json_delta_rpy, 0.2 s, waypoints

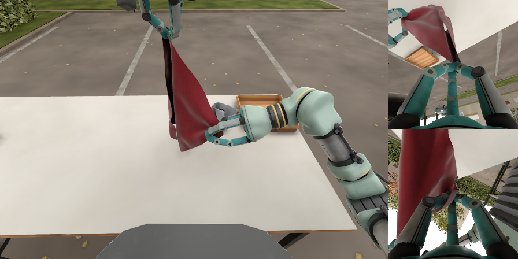R 445 -48 1038, 3 90 -43, -100 6 5, 0, tips 0 -7 148, 1 7 148, -8 1 149. L 536 53 1266, 39 0 -92, 0 100 0, 0, tips 0 8 148, 4 -2 145, -6 -6 149. Base. Head 0 45. Camera 107 -1 1397, 71 0 -71, 0 -100 0

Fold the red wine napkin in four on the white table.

{"right": {"position": {"x": -5.8, "y": 0.6, "z": 9.1}, "rotation": {"roll": -5.5, "pitch": 0.1, "yaw": -3.0}, "grip": 0.06, "thumb": {"thumb_x": 0.0, "thumb_y": 15.0, "thumb_z": -8.0}, "index": {"index_x": -13.8, "index_y": -14.9, "index_z": -11.8}, "middle": {"middle_x": 20.0, "middle_y": -8.1, "middle_z": -12.1}}, "left": {"position": {"x": 12.5, "y": 9.8, "z": -5.0}, "rotation": {"roll": 0.1, "pitch": 1.6, "yaw": 0.2}, "grip": 0.09, "thumb": {"thumb_x": 0.0, "thumb_y": -17.6, "thumb_z": -9.6}, "index": {"index_x": -16.4, "index_y": 9.8, "index_z": -11.9}, "middle": {"middle_x": 21.0, "middle_y": 14.1, "middle_z": -15.4}}, "base": {"forward": 0.0, "left": -0.1, "turn_left": 0.0}, "head": {"pan": 0.1, "tilt": 0.0}}
